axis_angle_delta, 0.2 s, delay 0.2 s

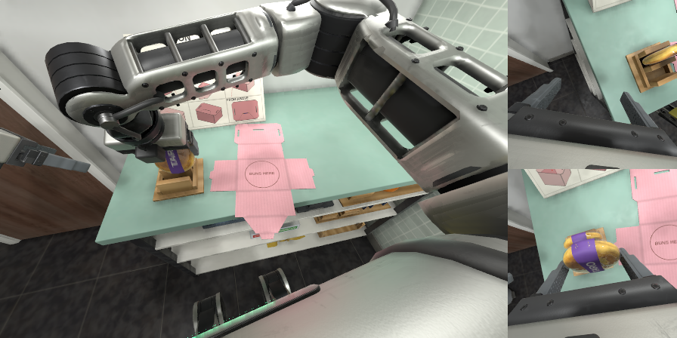R 428 60 931, 47 -5 -88, -17 -99 -3, 90. L 498 294 919, 34 -31 -89, -67 -75 0, 110. Base. Head -19 50. Camera 113 -25 1195, 61 -21 -77, -32 -95 0

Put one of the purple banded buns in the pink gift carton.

right position: -0.7 -5.5 -1.6; rotation: 0.25 0.96 -0.11 17.4; gripper: 9.0
base: 0.0 0.0 0.0
